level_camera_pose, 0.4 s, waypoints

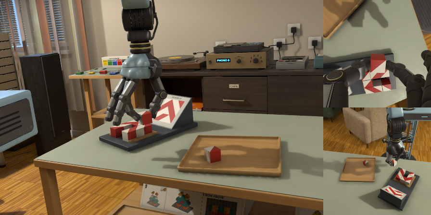R -73 265 1006, -3 100 -2, -88 -4 -48, 27, tips 0 -25 176, 30 100 173, 0 26 179, -30 100 174. Camera 380, -2 25 97, 100 9 0
R482566502497600498412496452027t500500500i500500500m500500500r500500500

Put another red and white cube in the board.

R465570515497600497422496437012t500506498m500490497
